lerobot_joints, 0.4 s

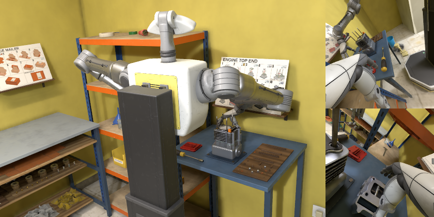R joints 62 28 -74 83 86 -46 -30, 632 39 80, 0 0 -100, 3 100 0, 104, tips 8 -19 128, 25 122 130, 7 122 130, -11 122 127. L joints 15 101 -65 141 80 -16 -36, 311 360 117, 0 0 -100, -30 95 0, 74, tips 9 10 133, 16 -112 134, 6 -47 81, -11 -43 72. Torso joints 877. Base. Camera -934 -777 817, 73 61 -31, 62 -78 -8
{"right_j1.pos": 61.7, "right_j2.pos": 28.2, "right_j3.pos": -73.7, "right_j4.pos": 83.3, "right_j5.pos": 85.6, "right_j6.pos": -46.4, "right_j7.pos": -30.2, "right_grip.pos": 100, "right_thumb_x.pos": 7.7, "right_thumb_y.pos": -19.3, "right_thumb_z.pos": 127.8, "right_index_x.pos": 25.4, "right_index_y.pos": 121.6, "right_index_z.pos": 130.3, "right_middle_x.pos": 6.8, "right_middle_y.pos": 122.0, "right_middle_z.pos": 130.0, "right_ring_x.pos": -11.2, "right_ring_y.pos": 122.2, "right_ring_z.pos": 126.5, "left_j1.pos": 14.9, "left_j2.pos": 101.4, "left_j3.pos": -65.1, "left_j4.pos": 140.7, "left_j5.pos": 80.1, "left_j6.pos": -16.0, "left_j7.pos": -35.7, "left_grip.pos": 71, "left_thumb_x.pos": 8.7, "left_thumb_y.pos": 10.2, "left_thumb_z.pos": 133.0, "left_index_x.pos": 16.4, "left_index_y.pos": -112.5, "left_index_z.pos": 134.2, "left_middle_x.pos": 6.2, "left_middle_y.pos": -46.8, "left_middle_z.pos": 80.7, "left_ring_x.pos": -10.7, "left_ring_y.pos": -43.4, "left_ring_z.pos": 71.9, "t1.pos": 877.5, "forward.pos": 0.0, "left.pos": 0.0, "turn_left.pos": 0.0}

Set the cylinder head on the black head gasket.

{"right_j1.pos": 60.0, "right_j2.pos": 26.6, "right_j3.pos": -74.0, "right_j4.pos": 80.4, "right_j5.pos": 85.4, "right_j6.pos": -45.4, "right_j7.pos": -32.6, "right_grip.pos": 100, "right_thumb_x.pos": 7.6, "right_thumb_y.pos": -19.3, "right_thumb_z.pos": 127.8, "right_index_x.pos": 25.3, "right_index_y.pos": 121.8, "right_index_z.pos": 130.2, "right_middle_x.pos": 6.8, "right_middle_y.pos": 121.2, "right_middle_z.pos": 130.5, "right_ring_x.pos": -11.2, "right_ring_y.pos": 121.7, "right_ring_z.pos": 126.3, "left_j1.pos": 14.9, "left_j2.pos": 101.4, "left_j3.pos": -65.1, "left_j4.pos": 140.7, "left_j5.pos": 80.2, "left_j6.pos": -16.0, "left_j7.pos": -35.8, "left_grip.pos": 71, "left_thumb_x.pos": 8.8, "left_thumb_y.pos": 10.4, "left_thumb_z.pos": 133.3, "left_index_x.pos": 16.6, "left_index_y.pos": -112.6, "left_index_z.pos": 134.2, "left_middle_x.pos": 6.2, "left_middle_y.pos": -46.8, "left_middle_z.pos": 80.7, "left_ring_x.pos": -10.7, "left_ring_y.pos": -43.4, "left_ring_z.pos": 71.8, "t1.pos": 877.5, "forward.pos": 0.2, "left.pos": 0.1, "turn_left.pos": 0.0}
